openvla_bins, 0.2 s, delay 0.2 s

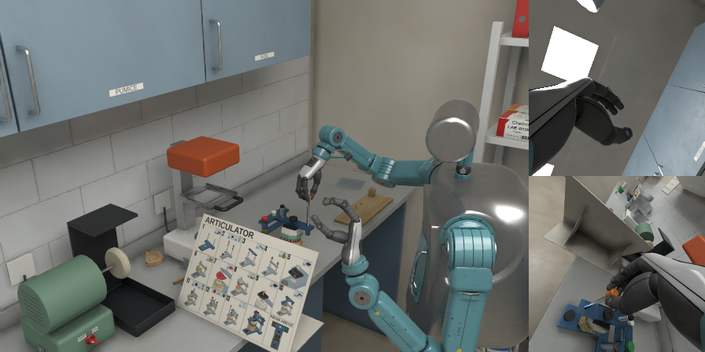R 150 70 1760, -2 93 37, -80 20 -56, 6, tips 15 35 124, 24 57 125, 6 56 125. L 139 84 1241, -82 -57 3, -52 78 35, 36, tips 15 -21 124, 24 -72 126, 6 -72 125. Base. Camera 1896, -2 -92 -38

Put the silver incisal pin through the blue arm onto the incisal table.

129 144 134 128 128 128 0 128 128 128 128 128 128 128 128 128 128 128 128 128 128 128 96 128 128 128 128 128 128 128 128 128 128 128 128
